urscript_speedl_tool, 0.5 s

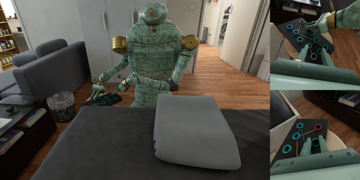R -369 622 1035, -42 59 -70, -85 1 52, 27. L -188 562 1037, -77 60 22, 27 0 96, 44. Camera 1107, -2 47 88, 100 5 0

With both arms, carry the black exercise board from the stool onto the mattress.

speedl(in_tool([0.000, 0.000, 0.000, 0.00, 0.00, 0.00]), a=5) # right
rq_move(255) # right
speedl(in_tool([-0.072, 0.012, 0.050, 0.00, 0.00, 0.00]), a=5) # left
rq_move(153) # left
